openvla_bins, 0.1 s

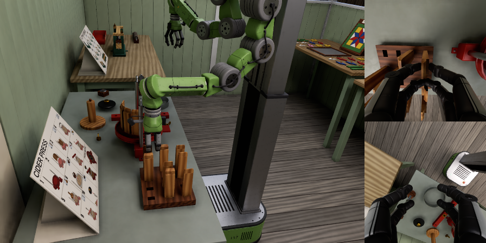R -52 -484 1771, -5 87 48, 69 38 -62, 50, tips 18 -33 147, 18 33 147, -18 33 146, -18 -32 146. L -116 103 1093, -6 87 48, -20 -48 85, 8, tips 18 12 146, 18 -12 146, -18 -4 146, -18 6 146. Base. Camera 765, 6 -87 -48

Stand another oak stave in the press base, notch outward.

128 128 128 128 128 128 101 128 128 128 128 128 128 128 128 128 128 128 128 129 119 126 128 128 128 0 128 128 128 128 128 128 128 128 128 128 128 128 128 128 128
